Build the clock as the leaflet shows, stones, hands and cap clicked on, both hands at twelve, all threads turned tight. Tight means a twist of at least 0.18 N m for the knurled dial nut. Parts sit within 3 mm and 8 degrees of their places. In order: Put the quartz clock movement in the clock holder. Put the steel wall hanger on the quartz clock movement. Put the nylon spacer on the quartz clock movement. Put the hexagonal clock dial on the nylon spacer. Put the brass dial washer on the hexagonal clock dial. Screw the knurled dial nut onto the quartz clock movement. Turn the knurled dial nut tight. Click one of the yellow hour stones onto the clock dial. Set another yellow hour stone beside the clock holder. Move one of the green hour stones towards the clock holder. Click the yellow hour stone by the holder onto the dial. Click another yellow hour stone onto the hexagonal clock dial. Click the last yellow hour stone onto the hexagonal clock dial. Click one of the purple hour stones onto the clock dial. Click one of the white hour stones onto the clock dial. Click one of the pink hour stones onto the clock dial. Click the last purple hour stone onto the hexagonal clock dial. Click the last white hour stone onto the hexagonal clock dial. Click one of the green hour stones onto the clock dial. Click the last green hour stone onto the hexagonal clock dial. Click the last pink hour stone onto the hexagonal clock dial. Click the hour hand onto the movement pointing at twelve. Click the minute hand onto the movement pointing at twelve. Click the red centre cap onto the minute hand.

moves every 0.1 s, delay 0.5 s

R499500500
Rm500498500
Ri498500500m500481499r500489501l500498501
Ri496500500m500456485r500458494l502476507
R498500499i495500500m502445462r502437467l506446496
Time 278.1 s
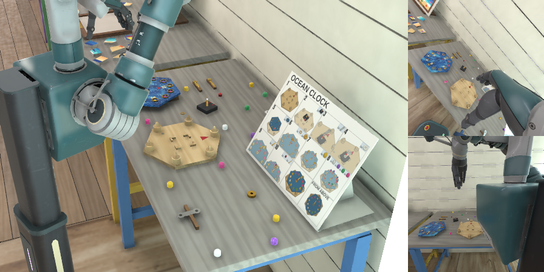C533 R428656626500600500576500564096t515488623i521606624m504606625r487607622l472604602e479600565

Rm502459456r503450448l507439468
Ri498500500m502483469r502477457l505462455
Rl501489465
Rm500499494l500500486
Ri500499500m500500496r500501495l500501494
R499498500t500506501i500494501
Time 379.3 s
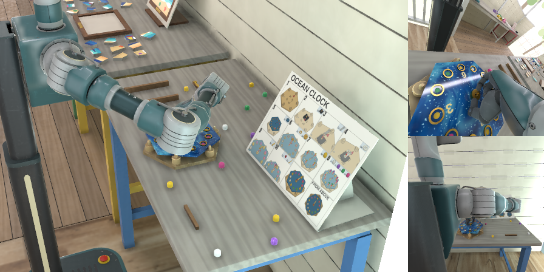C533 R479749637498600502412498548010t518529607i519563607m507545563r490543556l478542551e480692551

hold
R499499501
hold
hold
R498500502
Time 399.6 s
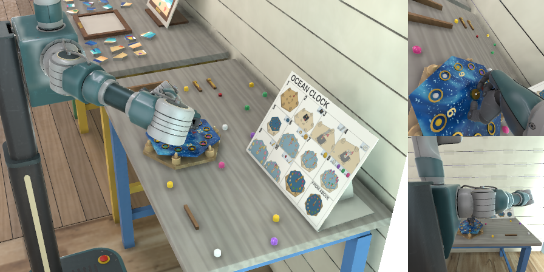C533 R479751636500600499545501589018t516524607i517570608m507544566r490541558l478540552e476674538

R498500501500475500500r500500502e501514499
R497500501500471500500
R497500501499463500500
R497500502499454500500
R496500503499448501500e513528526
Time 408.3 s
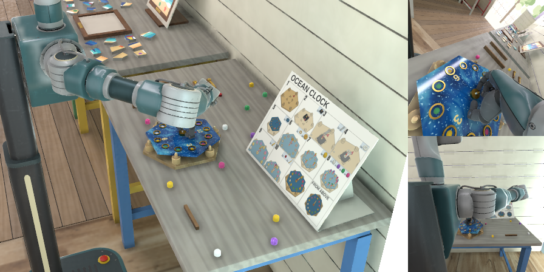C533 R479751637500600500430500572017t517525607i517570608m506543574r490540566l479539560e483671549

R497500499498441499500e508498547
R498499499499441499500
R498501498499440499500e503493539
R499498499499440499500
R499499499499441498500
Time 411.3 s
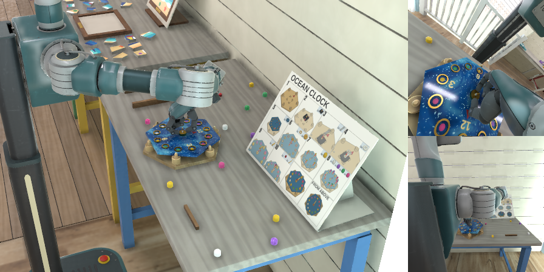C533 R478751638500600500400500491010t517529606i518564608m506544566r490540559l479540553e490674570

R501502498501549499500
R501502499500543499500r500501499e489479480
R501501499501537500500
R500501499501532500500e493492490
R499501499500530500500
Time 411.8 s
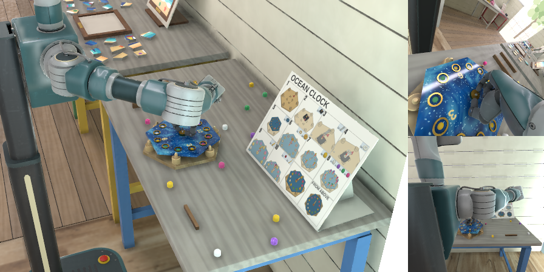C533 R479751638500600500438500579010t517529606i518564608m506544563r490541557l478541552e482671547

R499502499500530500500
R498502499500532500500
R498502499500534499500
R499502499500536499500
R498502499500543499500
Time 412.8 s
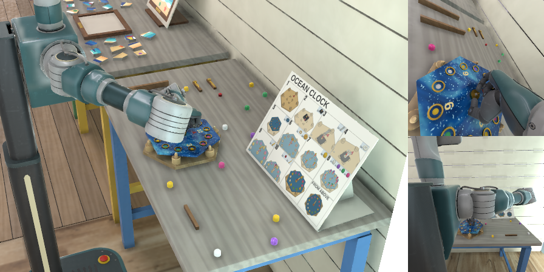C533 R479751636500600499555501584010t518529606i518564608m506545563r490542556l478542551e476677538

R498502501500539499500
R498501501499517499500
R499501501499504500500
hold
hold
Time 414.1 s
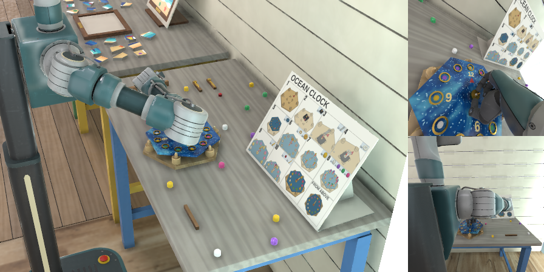C533 R479751636500600500599500485010t516529606i518564608m506545563r490542556l478542551e485694564

R501499501500442500500t498496501i499503500
R500498501501444500500t499497500i499503500m500500502r500499501l500499501
R499498502501451500500t501499499m500499506r500497503l500498504
R500498502502459500500r500499506l500499503e496473491
R499499503501463500500m500500506r500500505l501498503
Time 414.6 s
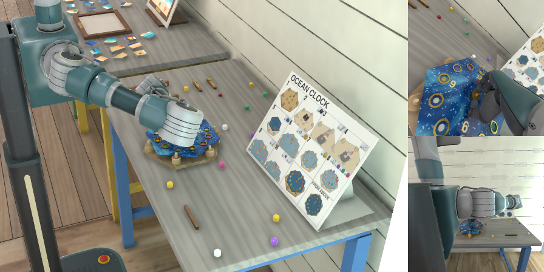C533 R479752636499600499586501551015t517526607i517567608m506545563r490542556l478542551e480684546

R500498502501466500500m500500506r500499503l501499504
R500498502501469499500r500500502e508471514
R501499501500472499500m500500503r500500502l500501503e507483512
R499500502500473499500r500500502l500500502e504505506
R497500501500471501500r500500502e502521502
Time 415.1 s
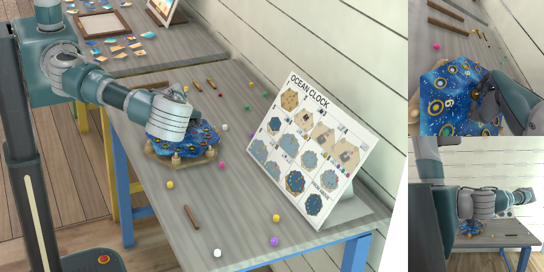C533 R479751637500600499523501597018t517524606i517570608m506544569r490540561l478540555e476671538

R497500501499465501500r500500502
R497499502500459500500
R496499503500452500500
R496500502500447501500e517510535
R496500502499443500500e519507545
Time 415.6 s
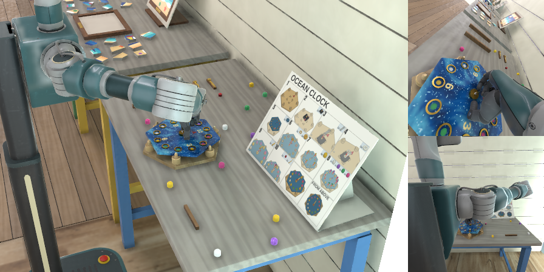C533 R479751637500600500473501596018t517524606i517570608m506544574r490540565l479539559e479667542

R496500501499441500500e518504550
R496500501499440500500e515503551
R497500500499441500500e512500551
R497500499499441499500
R498500498499441499500e506494544
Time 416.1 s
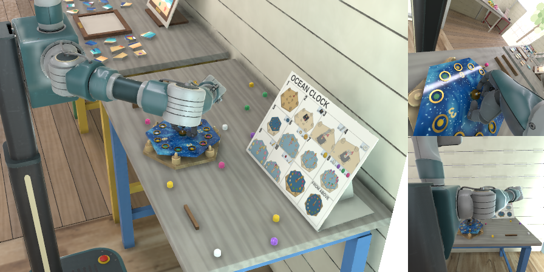C533 R478751638500600500406500535018t517524606i517570608m506544574r490540566l479539559e486673556

R498500499499441499500
R499499499499441498500
R499499499499440498500e501490528
R499500498499440498500
R499499499499453499500
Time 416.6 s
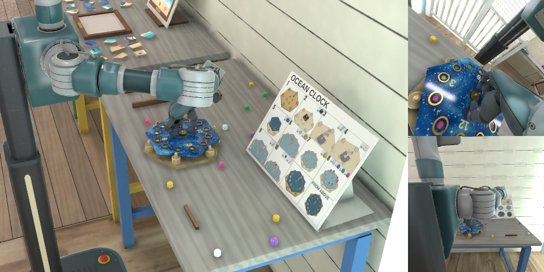C533 R477751637499600501415500447018t517524606i517570608m506544574r490540566l479539559e491673579

R499500500499475499500
hold
hold
hold
R499500501t500503500i500497499
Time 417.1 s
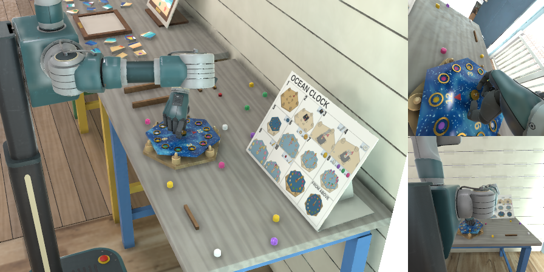C533 R477751636499600500496500400018t517524606i517570608m506544574r490540566l479539559e491669592

R499501500500501500500t501505500i501494499
Ri501495500
R499500500500500500500i500495500
Rt500501500i501495500
Rt500500499i501497498
R498500501t500508496i502490495m500500498r500501498l500501498
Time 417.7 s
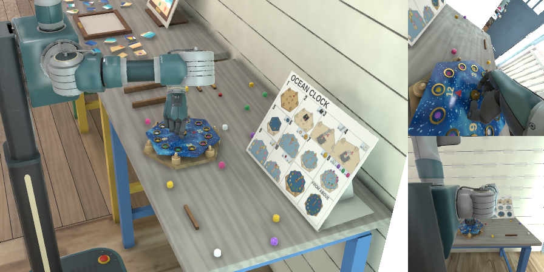C533 R478751636500600500502500400016t517525606i517568608m506544574r490540566l479539559e491669592

R498500501500503500500t501516493i503485491m500500497r500500497l501500497e500499500
R498501502500522500500t502518492i503483490m500500497r500500497l501501497e501503496
R499501502500543500500t502520490i503480489m500500497r500500497l501501497
R500502502500556500500m500500497r500500497e501511481
R500502502501559500500m500500497r500500497l500500498
R500502501501560500500m500500497r500500497l500500498
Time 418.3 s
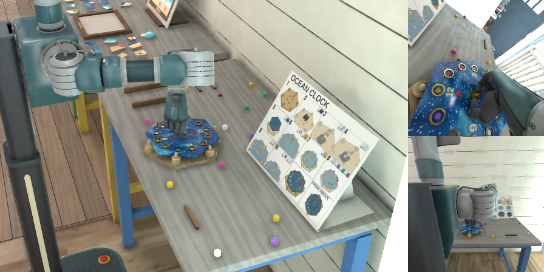C533 R478751636500600500502500400010t518528606i518563607m506544573r490540565l478539558e491669592

R500502501500560500500e497510463
R500502501500560500500m500500497r500501497l500501498
R501503501500559500500e492503455
R501503500501560500500
R502503500501560500500m500501498r499501499l500501499e486499451
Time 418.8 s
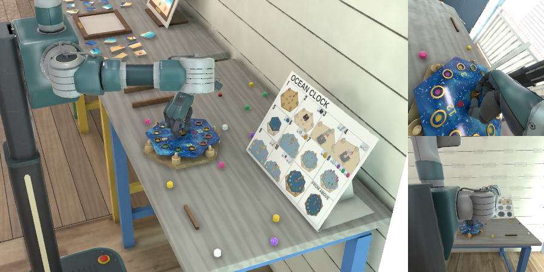C533 R478751637500600500424500435010t518529607i518563608m506544567r490540560l479540554e491673582

R502503499501560499500
R502503499500558499500
R502502499501554500500r500501499e481493460
R502503499501549500500e485485470
R502502499501544499500
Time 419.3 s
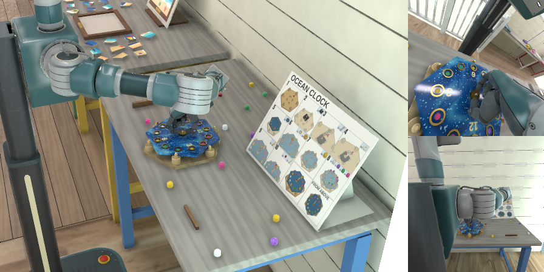C533 R478751638500600500402500521010t518529607i518563608m506544564r490541557l479541552e487674560

R501502499500538499500
R501502499501533500500e492494488
R500502499501530500500
R500502499500531500500
R500503499500533500500
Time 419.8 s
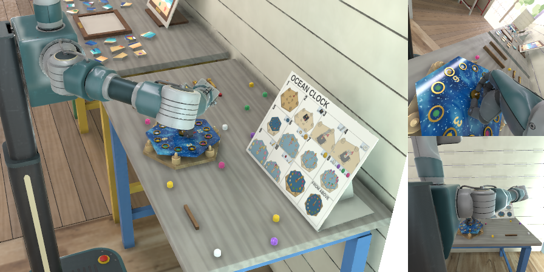C533 R479751637500600499458500591010t518529607i518564608m506545563r490542556l478542551e480668543

R500503499500535500500
R499503499500537499500
R499503499499543499500
R499503499500550499500
R499503499500556499500e517527532
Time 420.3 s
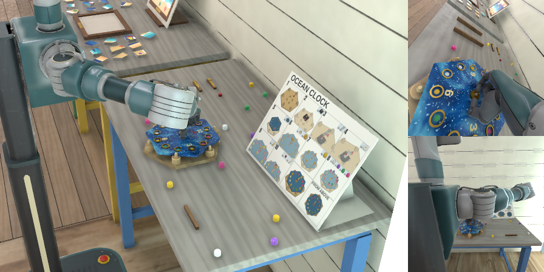C533 R479751637499600499513501599010t518529607i518563608m506545563r490542556l478542551e476670538

R499503500500558499500
R498503500500559499500
R498503500500558499500e514533554
R498503500499540499500
hold
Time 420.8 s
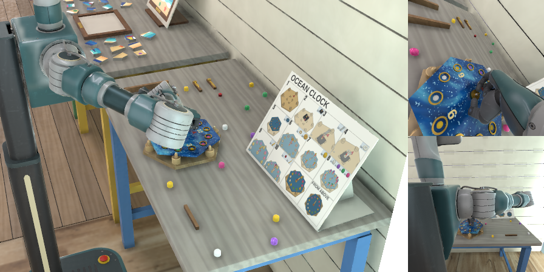C533 R479751636500600500576500565010t518529607i518563608m506545563r490542556l478542551e478684543

R499502500499504500500
hold
hold
hold
hold
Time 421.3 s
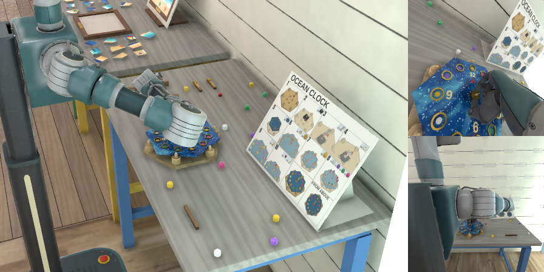C533 R479751636500600501599500487010t516529607i518564608m506545563r490542556l478542551e484695563

Rt503511495i502488494
R499501500499496500500t500501500i500499500
R500501500499478500500t500499500i500501500
R501501500500458500500t499498500i499502500e491475457
R502500499500446500500t500497500i500502500
R501500499500442500500t499497500i500502500
R501499500500442500500t499495500i499505500m500499504r500498502l500499501e477471452
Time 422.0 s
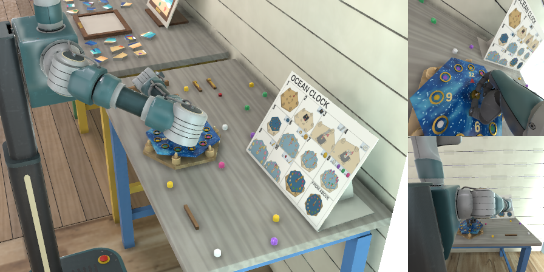C533 R479751636500600500599500490010t516529607i518564608m506545563r490542556l478542551e484695563

R500499502500444500500t500497500m500500506r500498506l501498505
R500498502501451500500t501499499i499502499m500500506l500499503
R500499502501457500500m500500506l501499505e496474492
R500499502501461500500t501501500m500499505r500500502l500499504
R500498502501465500500m500499504r500500502
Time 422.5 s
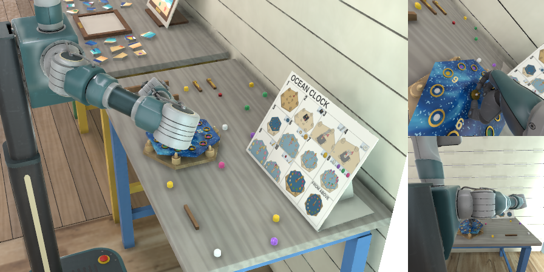C533 R479752636500600499569501573018t516524607i518569609m506544565r490541557l478541552e478682541

R500499501501469500500r500500502e508471514
R500499501500472500500m500500501r500500502l501500501e507486512
R500499502500472500500r500500502
R497500501499467500500r500500502
R497500501500461500500
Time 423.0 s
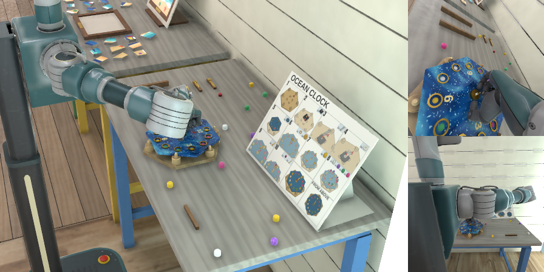C533 R479751637500600499511501599018t517524606i517570608m506543573r490540563l478539558e477669539

R496500502500457501500
R496500503500451501500
R496500502499446500500e518510539
R496500502499443500500e519504547
R496499501499442500500e517502550
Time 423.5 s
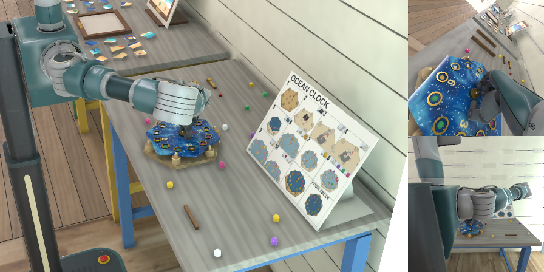C533 R479751637501600499457501590017t517524607i517570608m506543574r490540566l479539559e480668544

R496499501499442500500e514501550
R497500500499442500500e510501546
R498500499499442499500e507498544
R498499499499442499500
R498500499499442499500e503493537
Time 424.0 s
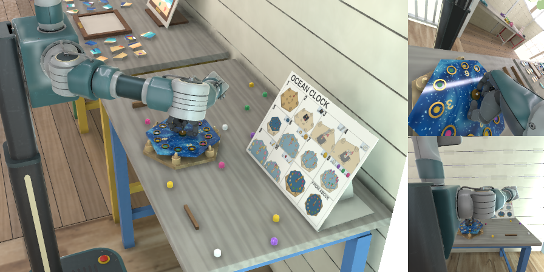C533 R478751637500600500402500521017t517524607i517570608m506543574r490540566l479539559e488673563

R498501499499442499500
R499500498499442499500e501489527
R499499499499447499500
R499499500499467499500
R499500500500487499500
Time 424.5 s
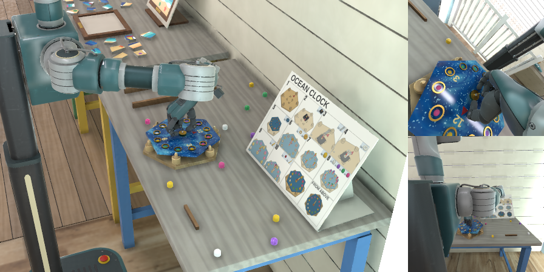C533 R477751637499600501430500429017t517524607i517570608m506543574r490540566l479539559e491672584

hold
hold
Rt500501500
Rt500505500i500495500
R499501501500501500500
